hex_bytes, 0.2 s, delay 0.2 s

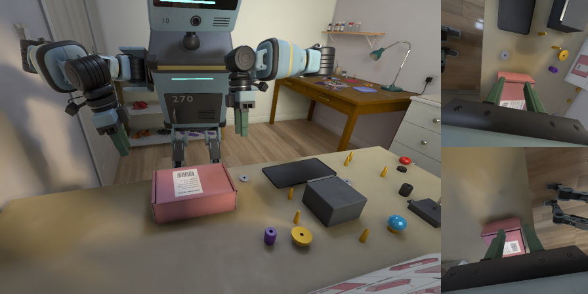R -266 301 520, 19 98 4, -24 1 97, 40. L 70 282 601, 6 97 -25, 24 -26 -93, 40. Base. Camera 476, 1 49 87, 100 -2 0

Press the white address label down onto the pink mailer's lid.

8147FF7F0800800800A39800800800800800800A20800800800
